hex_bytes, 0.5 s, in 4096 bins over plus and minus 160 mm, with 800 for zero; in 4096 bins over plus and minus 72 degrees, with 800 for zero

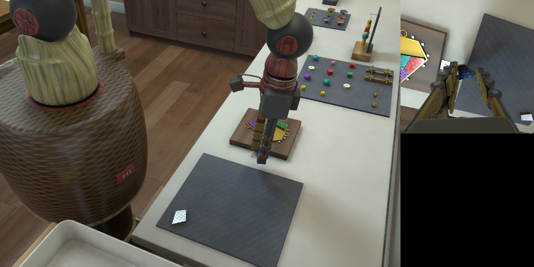R 138 572 628, -7 100 2, -9 1 -100, 32. Camera 640, 0 64 77, 100 0 0

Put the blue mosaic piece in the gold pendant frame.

9653FA8447FD7CFA79CCC
